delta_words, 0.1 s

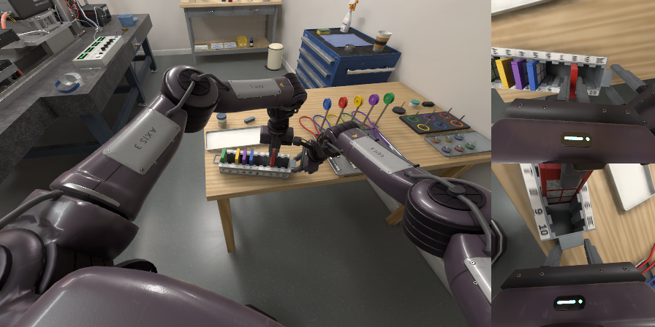R 201 584 521, -31 87 38, 24 -32 92, 43. L 106 531 531, 0 100 8, 99 0 -11, 11. Camera 640, 0 74 67, 100 0 0

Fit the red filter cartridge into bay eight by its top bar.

R up 1 tipaway 0 close 5 L down 15 near 1 tipaway 0 close 10
